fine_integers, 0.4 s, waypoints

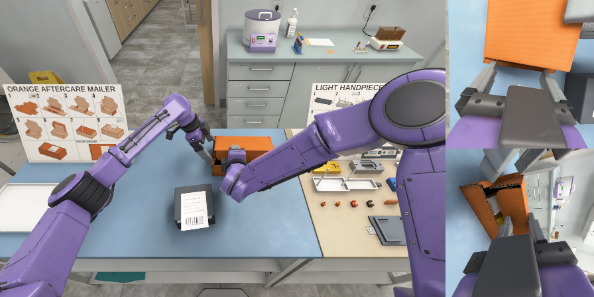R 555 -41 115, 87 -1 -50, 50 -1 87, 36. L 614 51 77, 0 -43 -90, -100 2 -1, 94. Base. Head 0 49. Camera 124 0 629, 66 0 -75, 0 -100 0
55530,-4064,11510,15932,15668,9173,3557,61367,5147,7735,19534,-20002,4454,9377,0,0,0,13,8495

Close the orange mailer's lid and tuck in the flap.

54842,-4048,10095,16563,16359,8443,3855,61403,5118,6411,19631,-20116,4208,9394,-5,2,3,8,8492
